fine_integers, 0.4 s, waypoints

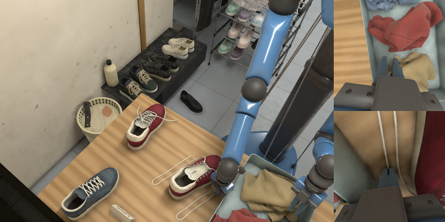R 579 107 815, 2 1 -100, 2 -100 -1, 3. L 474 351 1012, 37 13 -92, 2 -99 -13, 13. Base. Camera 1045 342 2039, -35 -47 -81, -82 57 2
57910,10699,81517,-31304,-320,-318,279,47397,35060,101207,-29589,43,-5699,1322,0,0,0

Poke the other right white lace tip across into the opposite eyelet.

57417,9586,95261,-31110,-364,-767,0,47393,35071,101209,-29588,44,-5699,1322,4,-7,0
